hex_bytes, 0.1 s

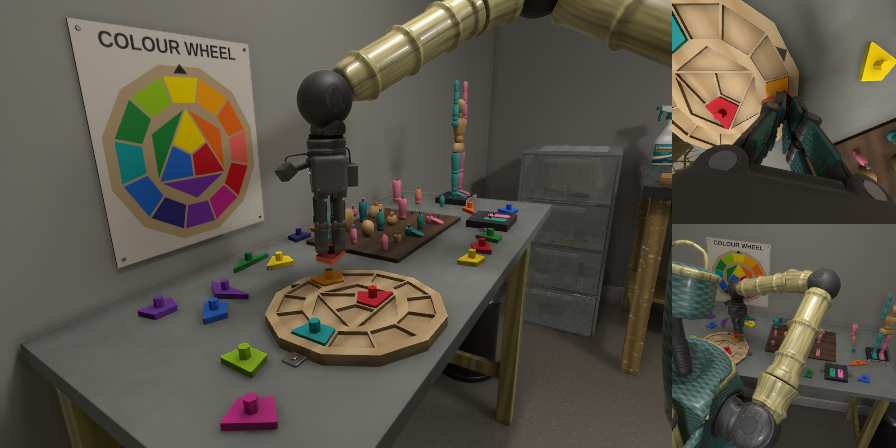R -18 211 644, -1 100 1, -13 -1 99, 8. Base. Camera 297, -1 27 96, 100 4 0

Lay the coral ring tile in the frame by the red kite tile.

7907C87FF7FF809640FFF800800800
